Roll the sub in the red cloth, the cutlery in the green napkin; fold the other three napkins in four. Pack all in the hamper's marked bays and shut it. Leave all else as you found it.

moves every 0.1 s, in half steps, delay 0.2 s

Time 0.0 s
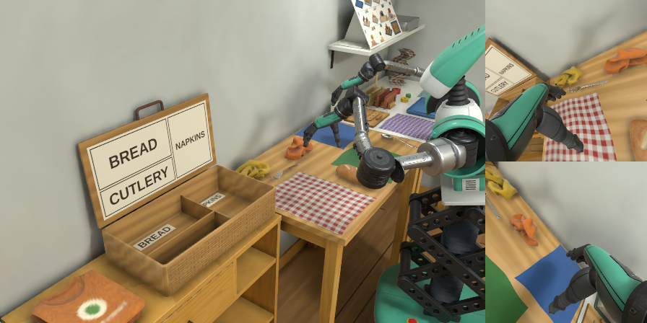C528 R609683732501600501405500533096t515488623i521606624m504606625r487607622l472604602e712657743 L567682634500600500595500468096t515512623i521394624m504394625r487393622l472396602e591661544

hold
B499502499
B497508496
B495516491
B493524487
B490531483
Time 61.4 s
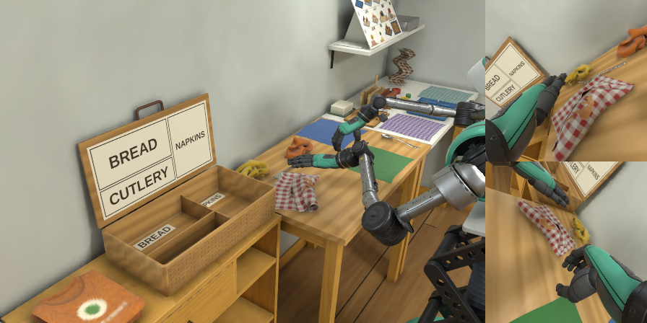C528 R597702655499600500401499485035t515522624i521572625m504572625r487572621l473575609e702661645 L560702606475596513587528459029t556396574i527357597m504346602r482355598l460377585e590680505

L506488494496494494500
hold
hold
hold
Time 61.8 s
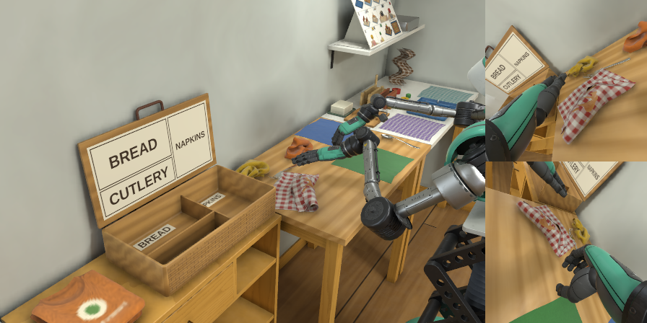C528 R597702655499600500401499485035t515522624i521572625m504572625r487572621l473575609e702661645 L563698604481598508591521464029t556396574i527357597m504346602r482355598l460377585e590680508

hold
Lt510508504i499504505m500503502
Lt522533520i497513513m500513511r501506506l500501502
Lt513562538i496528523m500529519r502514513l503506506
Lt479583544i496529520m500531517r504526519l507510511
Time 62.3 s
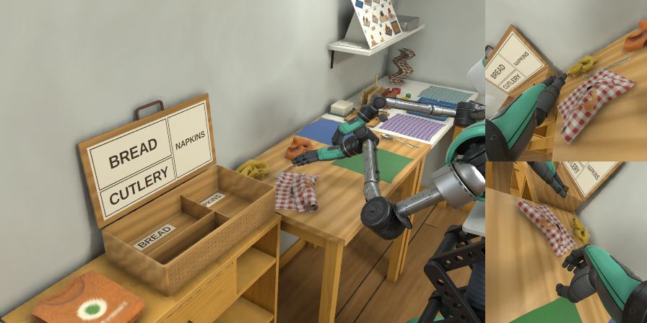C528 R597702655499600500401499485035t515522624i521572625m504572625r487572621l473575609e702661645 L563698604481598508591521464032t562401578i526359600m504349604r482355598l460377585e590680508

Lt441583528i497519511m500529510r504529516l510514512
Lt451554510i498511505m500519504r503519509l507508507
Lt469527498r501511504
Li500502501l502504503
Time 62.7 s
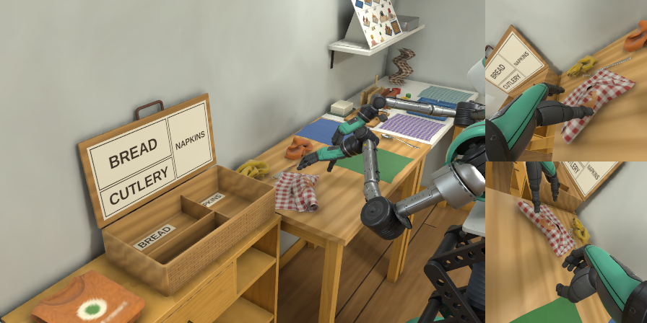C528 R597702655499600500401499485035t515522624i521572625m504572625r487572621l473575609e702661645 L563698604481598508591521464092t535496626i521391623m504387624r487386619l469390598e590680508

L498500502500498500500t494496500i500503501m500504500r500506501l501504503
L491508519500490504500t497496501i500505502m500506501r500506500l501504502
L485514535501480508500t499494500m500506500
L481518544501474510500t500496500i500505500m500505500r500505500
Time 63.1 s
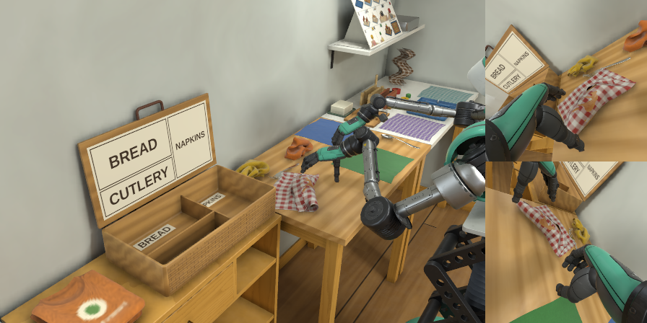C528 R597702655499600500401499485035t515522624i521572625m504572625r487572621l473575609e702661645 L562698604481598508591521465096t516508624i521396625m504395625r488395622l472397603e591680510

L481518542503472510500t500497500i500502500m500504500r500505500
L483520535503474510500e518484557
L484522531503474510500e518484553
L486522523503474512500
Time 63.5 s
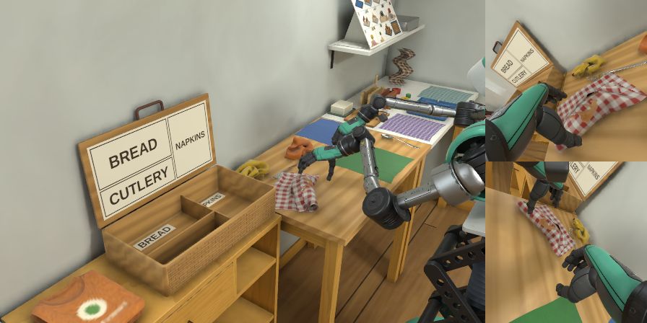C528 R597702655499600500401500485035t515522624i521572625m504572625r487572621l473575609e702661645 L558703612473596504595527483085t515503624i520404627m504402625r488402622l472399604e595677522

L489524517503476510500i501495498l500497498
L491522513500484506500t500495501i501494498m500501500
L493524509t499500500i500493498l500504502
L492526505t500501500i500497498e500492506
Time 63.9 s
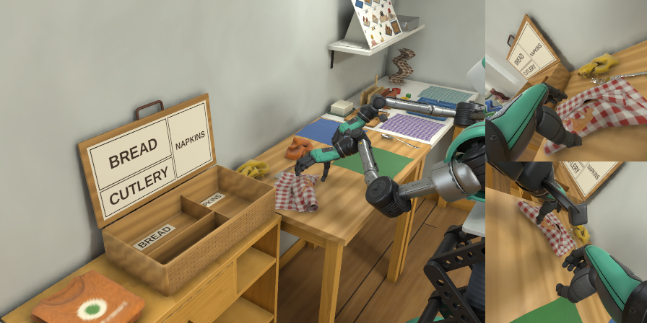C528 R597702655499600500401499485035t515522624i521572625m504572625r487572621l473575609e702661645 L555707617467594500594533500084t515503624i521405627m504403625r488403622l472398603e600675531

L492528503i500498499l500504503e494490502
L492530503i500498499e494492502
L494530502i500496498e496494502
L496532500e496494502
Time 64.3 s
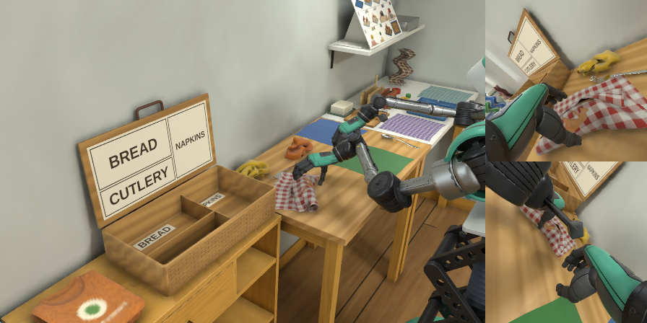C528 R597702655499600500401499485035t515522624i521572625m504572625r487572621l473575609e702661645 L553713618466594499594534501084t515503625i521405627m504403625r488403622l472401605e599673533

R500498500 L494528498t500498500i500492498e498496500
L498518498t500491501i500496499m500503500
L500506500t500483501i500502500m500505500
Lt500483501i500507502
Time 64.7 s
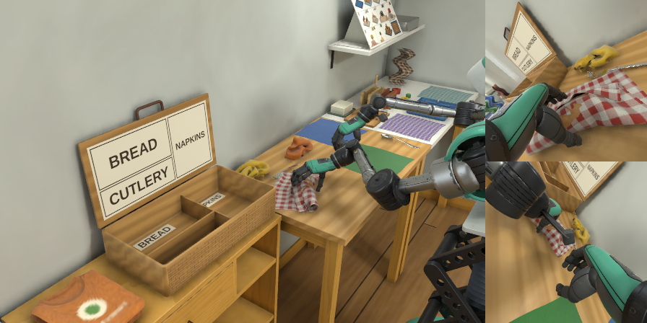C528 R597702655499600500401499485035t515522624i521572625m504572625r487572621l473575609e702661645 L552719618466594499594534501084t515502625i521401626m504404625r488403622l472402606e599673533

Lt500509499i501501499m500497500
Lt500517498
hold
Lt500505499
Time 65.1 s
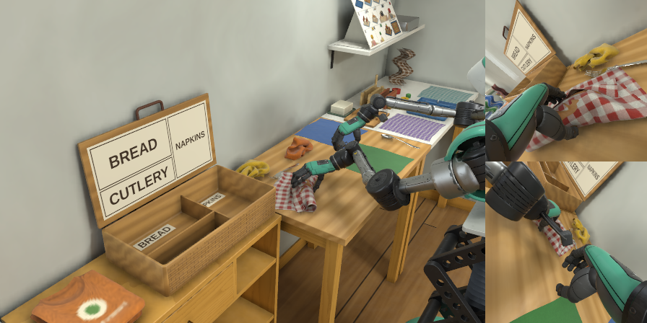C528 R597702655499600500401499485035t515522624i521572625m504572625r487572621l473575609e702661645 L552720618466594499594534500079t515499625i521405626m504404625r488403622l472402606e599673533

hold
Lt500496500i500502500m500503500r500503500l500502501
Lt500494500i500504500m500505500r500505500l500503502
Lt500494500i500504500m500505500r500505500l500504502
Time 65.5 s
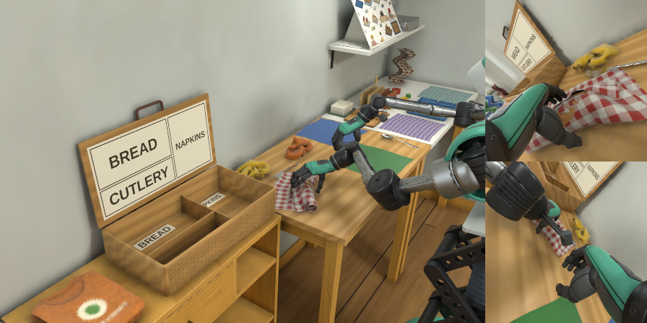C528 R597702655499600500401499485035t515522624i521572625m504572625r487572621l473575609e702661645 L552720618466594499594534500084t515503624i521404626m504404625r488404622l472403606e599673533

Lt500494500i500504500m500505500r500505500
Lt500494500i500504500m500505500r500505500l500502501
Lt500494500i500504500m500505500r500505500l500504501
Lt500495500i500504500m500505500r500505500l500504501
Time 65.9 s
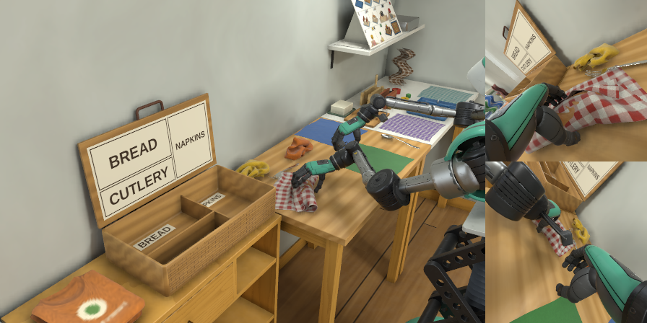C528 R597702655499600500401499485035t515522624i521572625m504572625r487572621l473575609e702661645 L552720618466594499594534500070t515495624i521410626m504411625r488410621l472407608e599673533

Lt500495500i500504500m500505500r500505500l500505501
Lt500495500i500504500m500505500r500505500l500507501
Li500505500r500505500
Lt500499500m500505500r500505500l500504500
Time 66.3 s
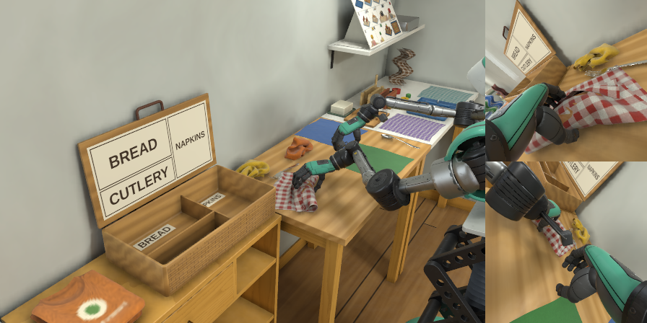C528 R597702655499600500401499485035t515522624i521572625m504572625r487572621l473575609e702661645 L552720618466594499594534500063t516492624i521414625m504414626r488417622l472415610e599673533

Li500505500m500505500r500505500l500503500
Lt499499500i500505500m500505500r500505500l500503500
Li500505500m500505500r500505500l500504500
Li500505500m500506500r500505500
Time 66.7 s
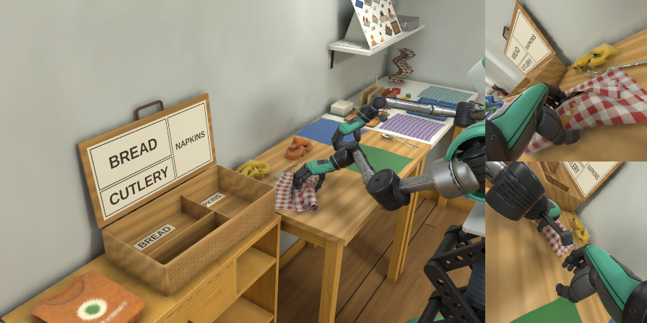C528 R597702655499600500401499485035t515522624i521572625m504572625r487572621l473575609e702661645 L552720618466594499594534500063t515495624i521417626m504418626r488420622l472420610e599673533

Lt500497501i500505500r500505500l500504500
Li500505500m500506500r500505500l500504500
Lt500497500m500506499r500506500l501504500
Lt500499500i500505500m500506499l501504500
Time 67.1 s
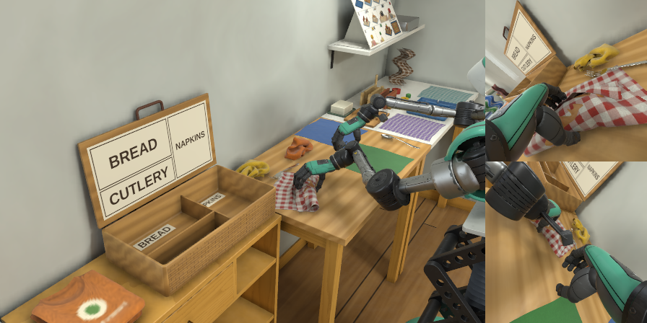C528 R597702655499600500401499485035t515522624i521572625m504572625r487572621l473575609e702661645 L552719618466594499594534500063t515498624i521420626m504421626r487423622l472425610e599673533

Li500505500m500506499r500506499l500504500
Li500505500m500506500r500506499l500504500
Li500506500r500506499l500505500
Lt499497500m500506499r500506500l500505500
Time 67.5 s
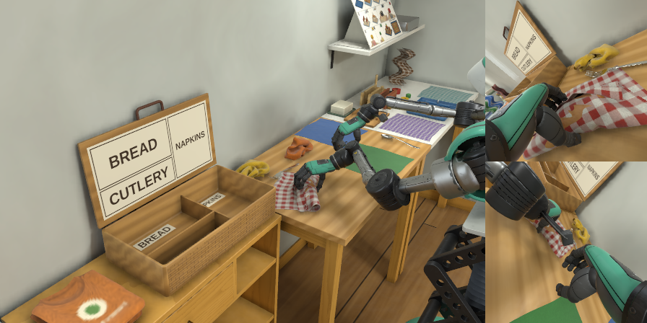C528 R597702655499600500401499485035t515522624i521572625m504572625r487572621l473575609e702661645 L552719618466594499594534500063t516501624i521422626m504424626r487426622l472430610e599672533

Li500507499m500501499l500506500
Lt499495500i500503499m500502499r501502499l500497500
Lt499490501i500505499m500504499r501503499
Lt499489501i500506499
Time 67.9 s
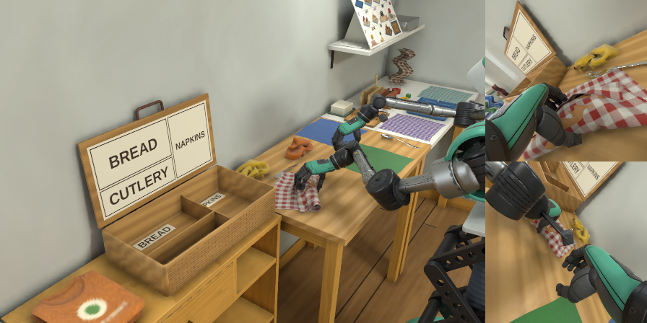C528 R597702655499600500401499485035t515522624i521572625m504572625r487572621l473575609e702661645 L552719618466594499594534500062t516501624i521423626m504425626r487427622l472435610e599672533

Lr500502499
hold
hold
Lr500501500
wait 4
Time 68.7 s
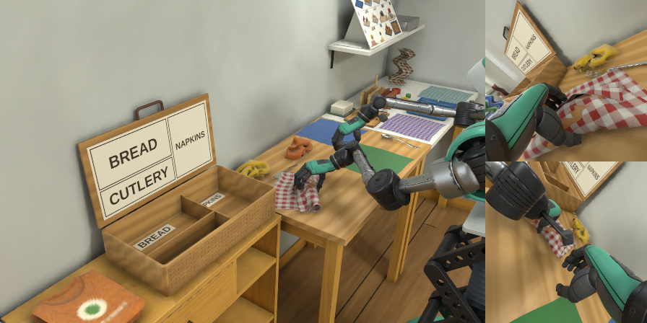C528 R597702655499600500401499485035t515522624i521572625m504572625r487572621l473575609e702661645 L552719618466594499594534500062t516501624i521423626m504425626r487427622l472430610e599672533

hold
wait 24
L506502496499504490500
L512502493500508478500
L511500491500510472500
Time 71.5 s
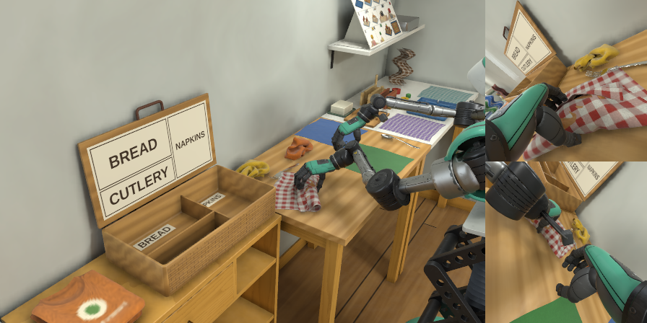C528 R597702655499600500401499485035t515522624i521572625m504572625r487572621l473575609e702661645 L552719618466594499594534500062t516501624i521423626m504425626r487427622l472430610e599673532

L511498489498512472500
L511498489498512472500
L511498489498512472500
L511500487496512470500
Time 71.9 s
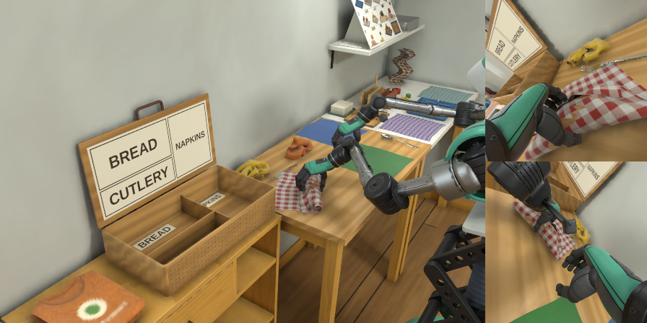C528 R597702655499600500401499485035t515522624i521572625m504572625r487572621l473575609e702661645 L556719616485599501599515492062t516501624i521423625m504425626r487427622l472430610e595674528

L511500487494514468500
L507502487494514468500
L507502485494514468500
L507504483494514468500
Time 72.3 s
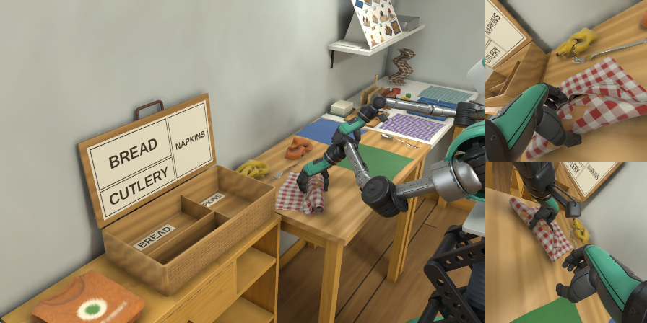C528 R597702655499600500401499485035t515522624i521572625m504572625r487572621l473575609e702661645 L559719614507600498598493483062t516501624i521423625m504425626r487427622l472430610e593673525

L509504483492514469500
L511506483492514469500
L513506483492514467500
L511506483490514467500
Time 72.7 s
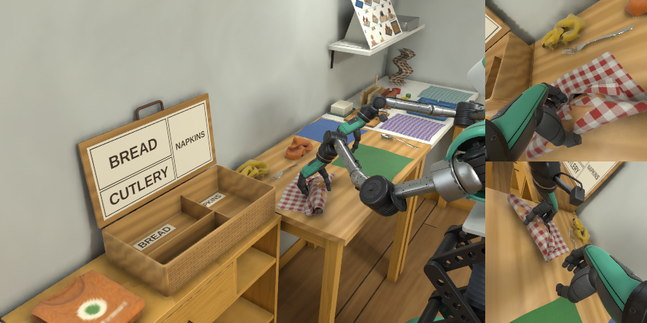C528 R597702655499600500401499485035t515522624i521572625m504572625r487572621l473575609e702661645 L561719611528596491592471474062t516502624i521423625m504425626r487427622l472430610e592672525

L513506483488514469500
L515506483486514469500
L515506483484514469500r500501500
L517506483484516469500
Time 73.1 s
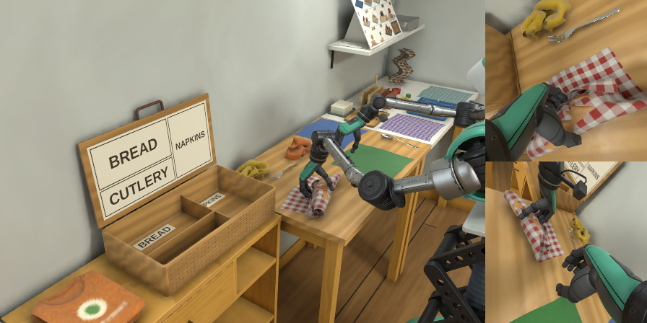C528 R597702655499600500401499485035t515522624i521572625m504572625r487572621l473575609e702661645 L564720607548586481580449468063t516502624i521423625m504425625r487427622l472430610e591668529

L517504483486516469500
L519504483486516471500r500501500
L519504483486514473500
L513504487491508483500
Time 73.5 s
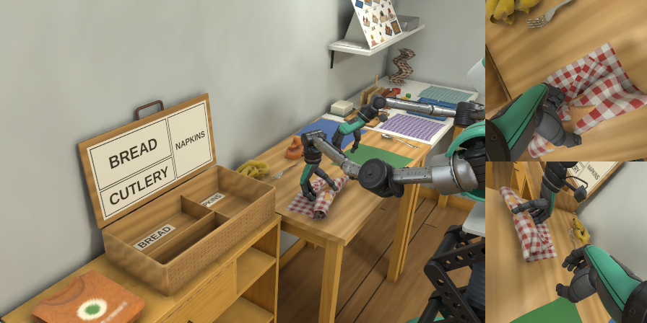C528 R597702655499600500401499485035t515522624i521572625m504572625r487572621l473575609e702661645 L568720603562570466562429467062t516502624i521424625m504425626r487428622l472430610e593660537

L505506492495502492500r500502500
hold
L502506496
Lr500502499
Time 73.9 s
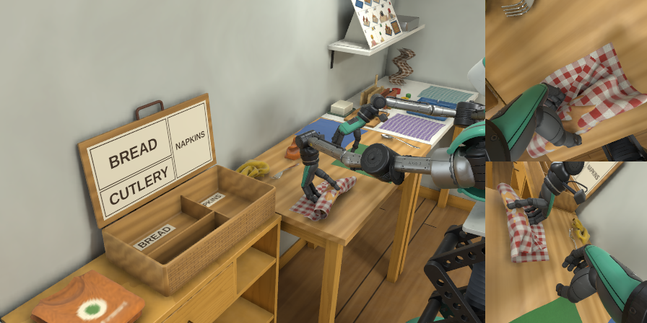C528 R597702655499600500401499485035t515522624i521572625m504572625r487572621l473575609e702661645 L570719601567562459553422467062t516503624i521424625m504426626r487428622l472430610e594655542

hold
hold
Lr500501500
hold
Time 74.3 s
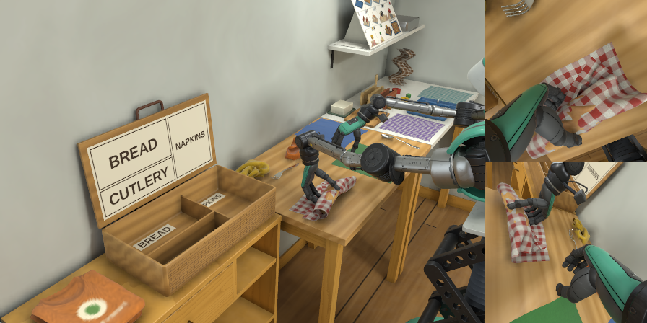C528 R597702655499600500401499485035t515522624i521572625m504572625r487572621l473575609e702661645 L570719601567562459553422467062t516503624i521424625m504426625r487429622l472430610e594655542

hold
hold
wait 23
L500504496498500498500l500499500
L500502498t499491501i500499501m500497500r500495501l500493500e498484506
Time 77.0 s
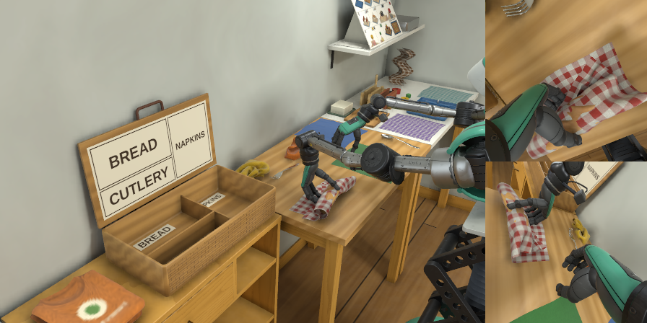C528 R597702655499600500401499485035t515522624i521572625m504572625r487572621l473575609e702661645 L570719601567562459553422467062t516503624i521424625m504426625r487429622l472430610e594655542

L498500500t499497501i500487501m500486501r500483501l499481499e501480508
L496500500t499503500i500480500m500479500r501480501l498474496e505480514
L494498502t499504500i500480499m500479500r501479499l501482496e516468525
L492500503i500479498m500480500r500484498e522464526
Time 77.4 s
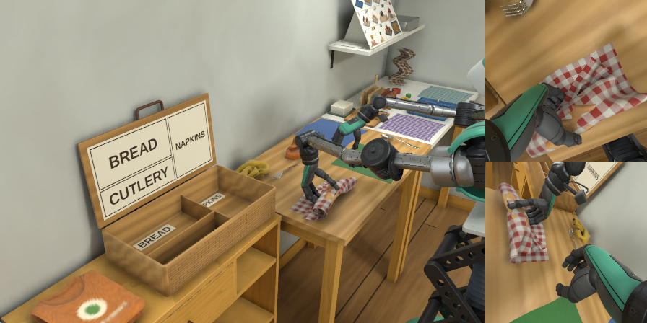C528 R597702655499600500401499485035t515522624i521572625m504572625r487572621l473575609e702661645 L570718601567562459552421467068t515502625i521417627m504420626r487414623l471410609e595651544

L488500505502498504500i500479496m501477498r500485498l501496498e500496502
L490502505502500506500i500480495m500480497r500488498e475534466
L490500501503500508500i501480495m500481497r500489498e469542454
L492500499505500508500i501484495m500485497e473536456
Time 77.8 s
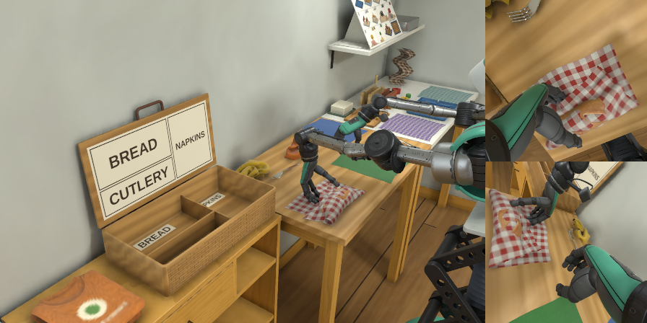C528 R597702655499600500401499485035t515522624i521572625m504572625r487572621l473575609e702661645 L569716603565564460554423466087t515506624i520404626m504403625r488400622l472401605e595649544

L496494498509500515500e466540440
L502490496512500521500m500492499r500502500
L508484495514500525500m500497500r500506501
L510480497516500527500i500506503m500506502
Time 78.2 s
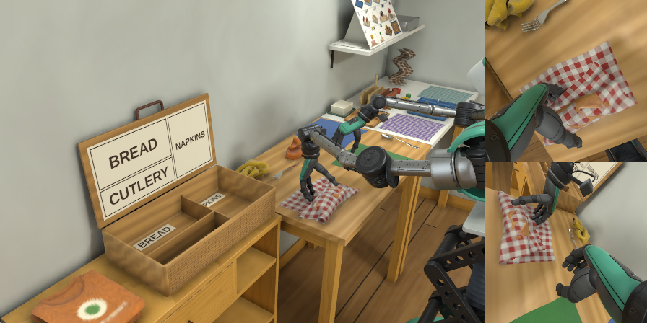C528 R597702655499600500401499485035t515522624i521572625m504572625r487572621l473575609e702661645 L567714603556575465564434460096t515506624i521389621m504389623r488396621l472400605e587658532

L512482497518502527500i500511504m500510502
L510486499518502527500i500510503m500509502
L510492499518502527500i500506501m500506501
L510494497518502527500
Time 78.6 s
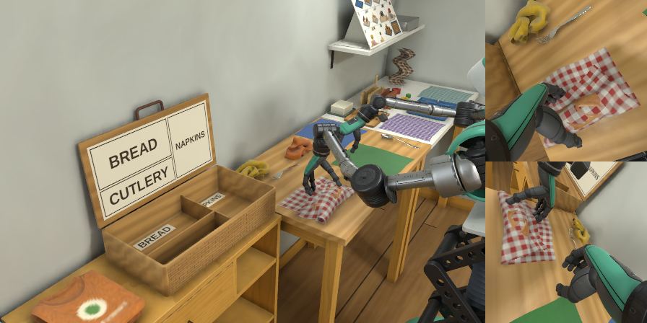C528 R597702655499600500401499485035t515522624i521572625m504572625r487572621l473575609e702661645 L569711603539589475575454452091t515505624i521400625m504399625r488400621l472400605e583664520

L512498495518500527500
L514496497518500527500
L514498495518500529500
L514498495518502529500
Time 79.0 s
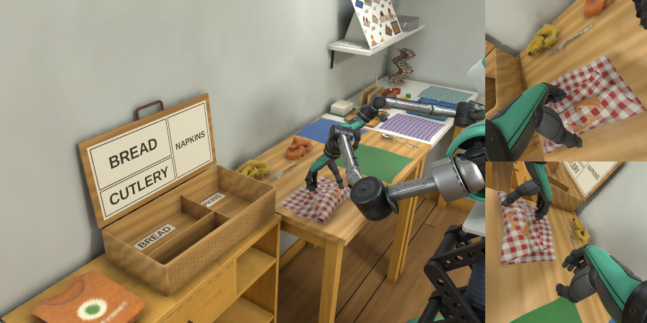C528 R597702655499600500401499485035t515522624i521572625m504572625r487572621l473575609e702661645 L570710603522596486581474448090t515506624i521401625m504401625r488400621l472400605e582669511

L516500495518502529500
L516500495518500527500
L518500493518500527500
L518500493518500529500
